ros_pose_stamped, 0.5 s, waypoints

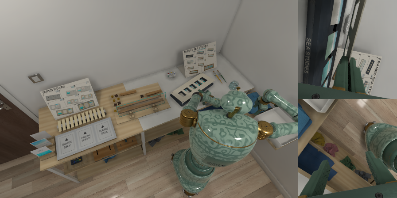R 345 -327 215, 0 0 -100, -100 4 0, 64. L 585 100 69, 65 75 -13, 8 10 99, 2. Base. Camera -518 384 1382, 56 12 -82, 20 -98 -1
right_pose: {position: {x: 0.3450, y: -0.3268, z: 0.2149}, orientation: {x: -0.692, y: 0.722, z: 0.001, w: 0.001}}
right_gripper: {position: 0.0642}
left_pose: {position: {x: 0.5847, y: 0.0995, z: 0.0686}, orientation: {x: 0.263, y: 0.703, z: 0.618, w: 0.232}}
left_gripper: {position: 0.0017}
base: {forward: 0.0000, left: 0.0000, turn_left: 0.000}

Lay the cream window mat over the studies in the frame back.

right_pose: {position: {x: 0.3450, y: -0.3269, z: 0.2148}, orientation: {x: -0.691, y: 0.723, z: 0.001, w: 0.001}}
left_pose: {position: {x: 0.5840, y: 0.0983, z: 0.0510}, orientation: {x: 0.263, y: 0.706, z: 0.615, w: 0.232}}
left_gripper: {position: 0.0000}
base: {forward: -0.0001, left: -0.0002, turn_left: 0.000}
